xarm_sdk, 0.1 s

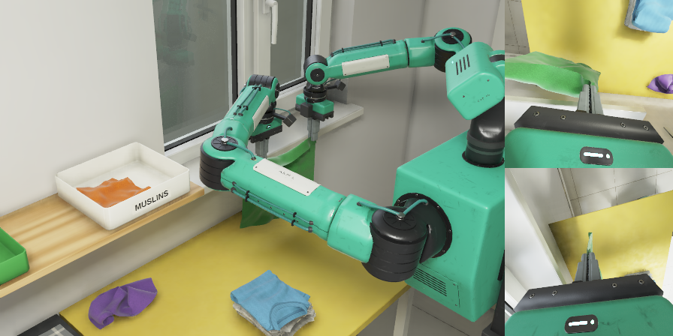R 669 -171 1074, 0 0 -100, -100 0 0, 2. L 670 36 1073, 0 1 -100, -1 100 1, 2. Base. Camera -458 1077 1907, 65 -58 -49, -67 -75 0
right.set_servo_cartesian([668.9, -171.0, 1074.3, -179.9, 0.1, -89.7])
right.set_gripper_position(14)
left.set_servo_cartesian([669.6, 36.4, 1073.1, 179.4, 0.0, -179.4])
left.set_gripper_position(15)
base.move(0.0, 0.0, 0.0)

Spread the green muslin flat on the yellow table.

right.set_servo_cartesian([687.1, -169.4, 1071.4, -179.9, 0.0, -89.8])
right.set_gripper_position(0)
left.set_servo_cartesian([687.9, 38.3, 1070.5, 179.5, 0.0, -179.5])
left.set_gripper_position(0)
base.move(-0.1, 0.1, 0.0)
